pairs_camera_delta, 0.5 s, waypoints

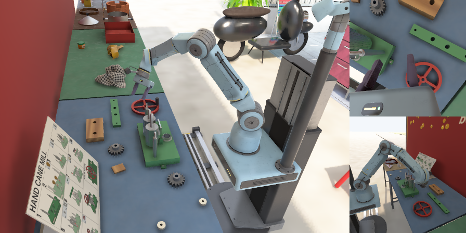R -201 -117 1375, -41 91 5, -79 -38 48, 58. Base. Camera 1650, 5 -82 -57

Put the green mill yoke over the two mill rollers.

position x=-93 y=+43 z=+53 rotation rx=+24.3 ry=-21.7 rz=-24.7 | base forward=+0 left=+1 turn_left=+0.0
